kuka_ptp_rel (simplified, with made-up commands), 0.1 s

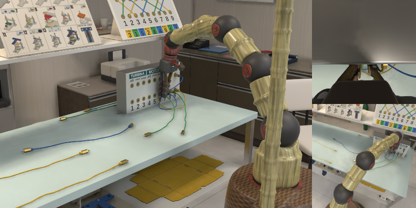R joints 21 35 14 60 4 61 -21, 765 -269 887, 18 -1 -98, -3 -100 0, 13. Torso joints 26. Base. Camera -499 1280 1467, 62 -73 -30, -76 -65 0

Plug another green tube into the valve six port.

PTP_REL {A1 -0.02, A2 0.08, A3 -0.06, A4 -0.11, A5 -0.02, A6 0.16, A7 0.05}
GRIP(23.2)
